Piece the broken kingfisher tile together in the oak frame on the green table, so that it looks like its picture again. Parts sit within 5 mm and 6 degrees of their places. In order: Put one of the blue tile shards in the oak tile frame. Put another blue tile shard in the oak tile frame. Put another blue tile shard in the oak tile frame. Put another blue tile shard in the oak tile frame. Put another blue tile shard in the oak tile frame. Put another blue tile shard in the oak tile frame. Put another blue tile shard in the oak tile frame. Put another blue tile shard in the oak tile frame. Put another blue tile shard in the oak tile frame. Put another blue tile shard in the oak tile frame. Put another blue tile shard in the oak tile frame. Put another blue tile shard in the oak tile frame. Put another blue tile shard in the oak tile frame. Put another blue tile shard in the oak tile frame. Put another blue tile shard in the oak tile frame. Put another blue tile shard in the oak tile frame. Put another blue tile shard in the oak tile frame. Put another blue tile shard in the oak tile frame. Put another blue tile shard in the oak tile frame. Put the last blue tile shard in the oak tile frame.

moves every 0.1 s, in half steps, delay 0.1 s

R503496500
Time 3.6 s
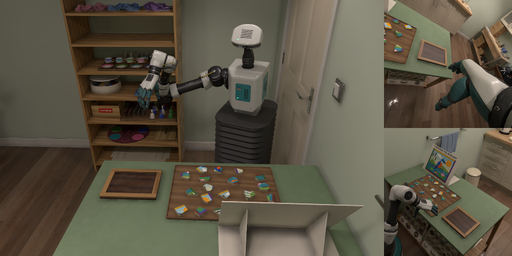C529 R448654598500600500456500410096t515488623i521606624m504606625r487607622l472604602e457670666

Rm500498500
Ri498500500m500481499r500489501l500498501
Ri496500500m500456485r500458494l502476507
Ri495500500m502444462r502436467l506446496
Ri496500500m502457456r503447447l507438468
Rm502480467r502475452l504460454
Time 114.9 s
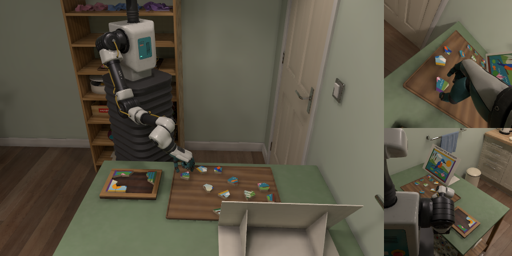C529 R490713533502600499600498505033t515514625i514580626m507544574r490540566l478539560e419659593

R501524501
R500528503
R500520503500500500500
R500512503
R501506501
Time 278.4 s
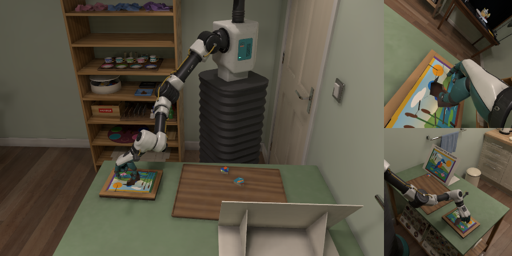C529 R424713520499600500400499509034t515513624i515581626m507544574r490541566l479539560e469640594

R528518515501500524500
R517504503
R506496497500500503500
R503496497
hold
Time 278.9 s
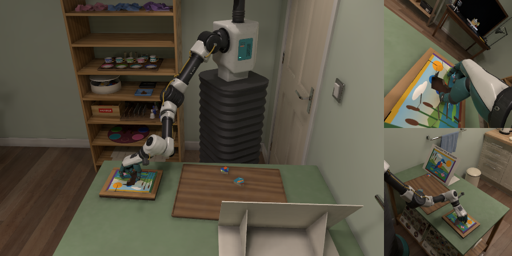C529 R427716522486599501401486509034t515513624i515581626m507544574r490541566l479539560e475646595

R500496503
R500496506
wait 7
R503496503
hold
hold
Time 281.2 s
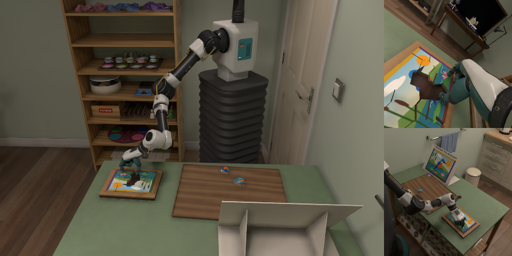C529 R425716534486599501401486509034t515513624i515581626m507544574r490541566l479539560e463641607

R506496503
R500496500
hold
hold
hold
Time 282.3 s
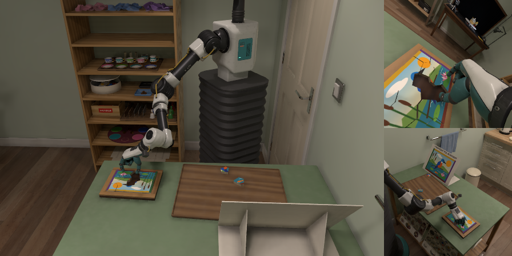C529 R426713532487599501401486509034t515513624i515581626m507544574r490541566l479539560e462639606

R506516486
R506514500
R506504503
R507496502
R506496500
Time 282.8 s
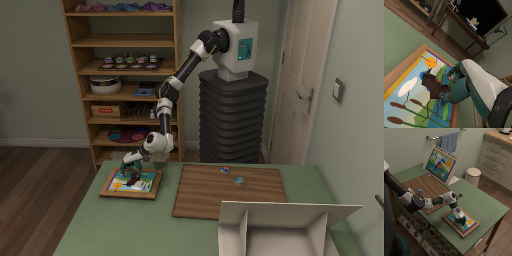C529 R427716529486599501401486509034t515513624i515581626m507544574r490541566l479539560e469644602

R501496499
R497496497
R497496500
hold
hold
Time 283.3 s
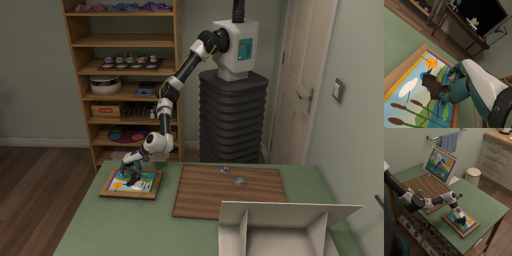C529 R426716528486599501401486509034t515514624i515581626m507544574r490541566l479539560e469644602

hold
R501484501
R498476507
R486478541
R476490577
R480504570
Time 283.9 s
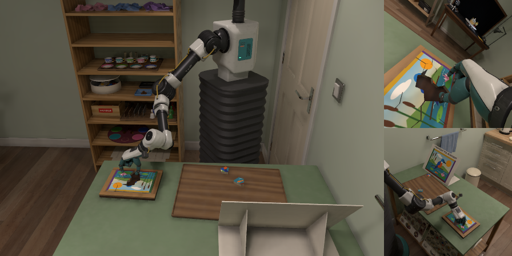C529 R425713533486599501401486509034t515514624i515581626m507544574r490541566l479539560e464640605

R492512535
R501512507
R500504500
R499498501
R494496503
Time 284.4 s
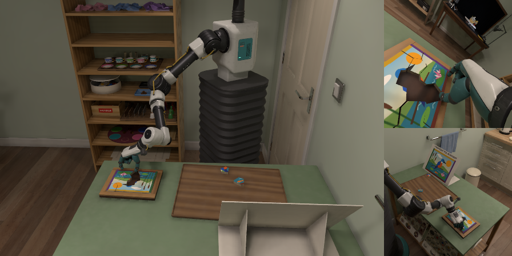C529 R422715540486599501401486509034t515514624i515581626m507544574r490541566l479539560e458636611

R499496501
R504496499
hold
hold
hold
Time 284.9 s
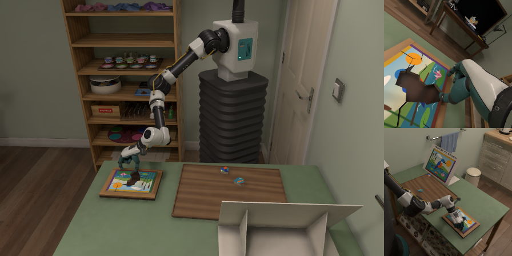C529 R422715540486599501401486509034t515513624i515581626m507544574r490541566l479539560e458636611

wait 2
R503486500
R503478494
R499480463
R494490435
R496506443
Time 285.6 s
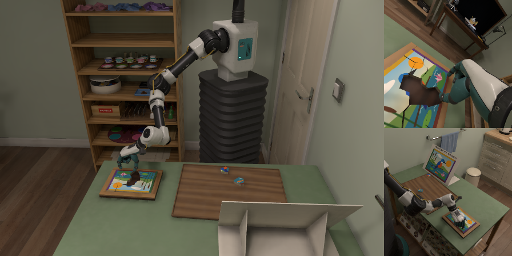C529 R421713533486599501401486509034t515513624i515581626m507544574r490541566l479539560e461637606

R501518475
R503516497
R499504501
R497496500
R496494501
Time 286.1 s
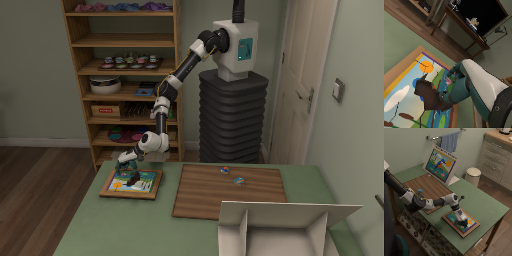C529 R421716530486599502401486509034t515513624i515581626m507544574r490541566l479539560e467642602

R501494501
R506496503
R507496504
hold
hold
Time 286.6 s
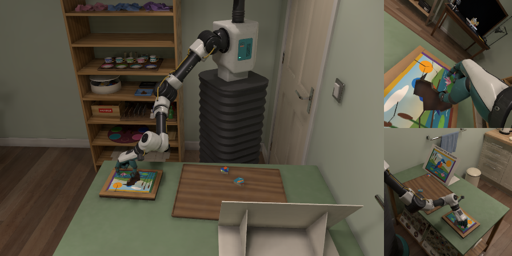C529 R421716530486599501401486509034t515513624i515581626m507544574r490541566l479539560e466641603

hold
R503484500
R506476495
R528478468499500487500
R552488438498500474500
R568492415497500465500
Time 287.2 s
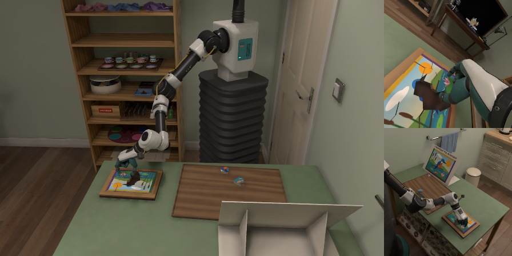C529 R424713526492600501401491509034t515513624i515581626m507544574r490541566l479539560e467640599

R567498419498500466500
R546508446498500477500
R521516478
R503514500
R497500503
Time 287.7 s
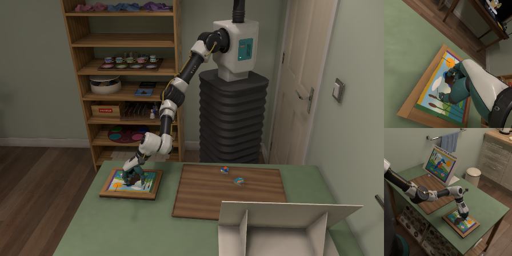C529 R435715512511599499401511510034t515513624i515581626m507544574r490541566l479539560e477642587

R494496503
R494496503
R498496504
R505494506
hold
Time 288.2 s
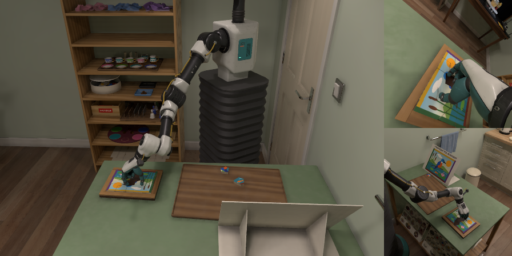C529 R434716513511599499401511509034t515513624i515580626m507544574r490541566l479539560e477642587

hold
hold
R501486501
R501474501
R503464503
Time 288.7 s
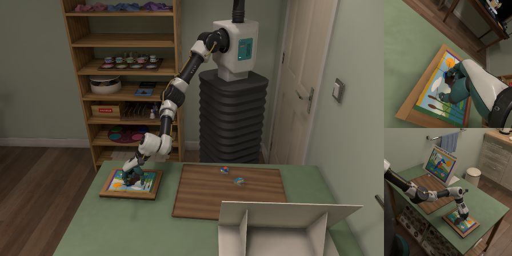C529 R434714513510599499401511509034t515513624i515580626m507544574r490541566l479539560e475641588

R504460504500502500500t500503500i500497500
R514464503499508501500i501495500l500500499
R525468504496516504500i500498500l500501500
R544476503490526507500t500503500i500496500l500500499
R557480502487532509500t500501500i500501500l500500501
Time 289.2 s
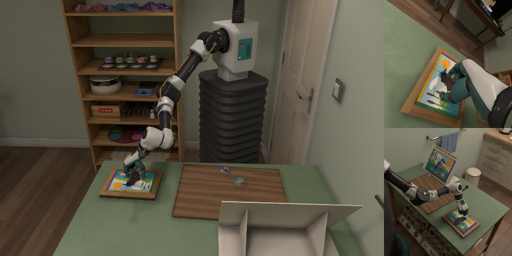C529 R438706513507600494402508519029t515516624i515577626m507544574r490541566l479539559e471640591

R564486501488536511500
R565492502488538511500t500499500
R565500502488538514500
R564504501488538514500
R558508501491534514500
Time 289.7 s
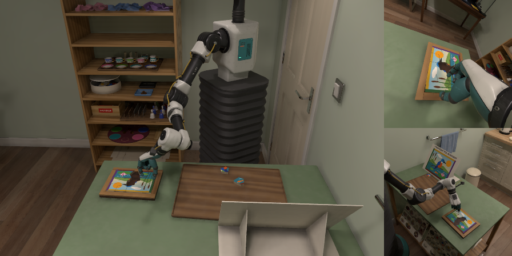C529 R453706513493598484413502549030t515516624i515578626m507544574r490541566l478539560e484648589

R548510502494528511500
R535514503497520508500
R525512501497514506500
R514508501497508503500
hold
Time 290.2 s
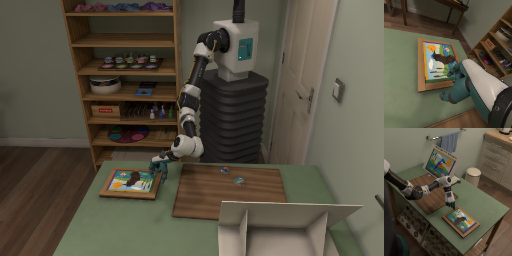C529 R461709512484597482422498562030t515516624i515578626m507544574r490541566l478539560e494651585

hold
hold
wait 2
B501500506
B503500517
B506500530
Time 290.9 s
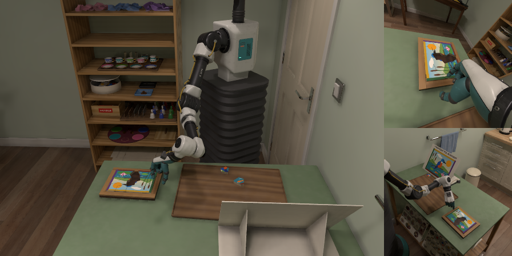C529 R463709511484597481421499562030t515516624i515578626m507544574r490541566l478539560e495651584

R503496500 B508500543
B511500554
B512501562
B514501570
B515501576
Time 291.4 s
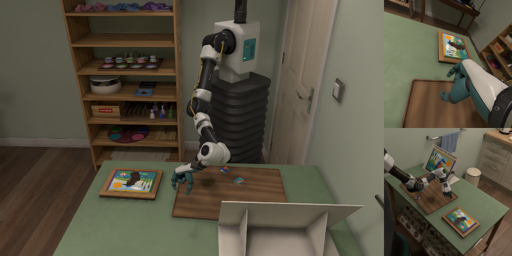C529 R492709491488597479411499546030t515516624i515578626m507544574r490541566l478539560e509651571

B516501579
B515501579
B515501580
B515501576
B514501571
